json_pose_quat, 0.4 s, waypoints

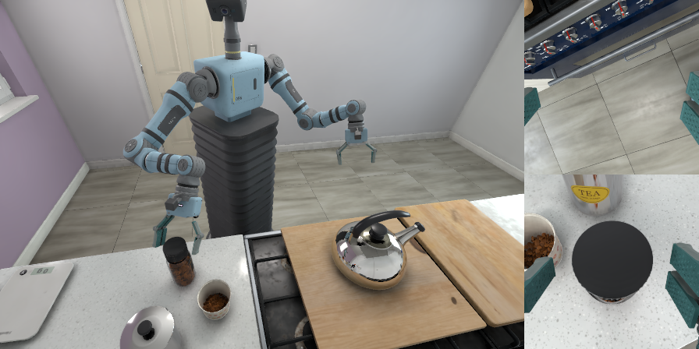R 377 -536 153, 33 -56 -76, -86 -51 0, 100. L 538 220 155, 36 -21 -91, -83 -52 -21, 120. Camera 828 -668 728, -55 58 -61, 72 70 2
{"right": {"position": [0.377, -0.536, 0.153], "rotation": [0.171, 0.816, -0.463, 0.302], "gripper": 0.100}, "left": {"position": [0.538, 0.220, 0.155], "rotation": [0.000, 0.846, -0.490, 0.211], "gripper": 0.120}}

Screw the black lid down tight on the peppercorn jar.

{"right": {"position": [0.378, -0.541, 0.109], "rotation": [0.265, 0.726, -0.423, 0.473]}, "left": {"position": [0.538, 0.220, 0.154], "rotation": [0.021, 0.895, -0.393, 0.208]}}
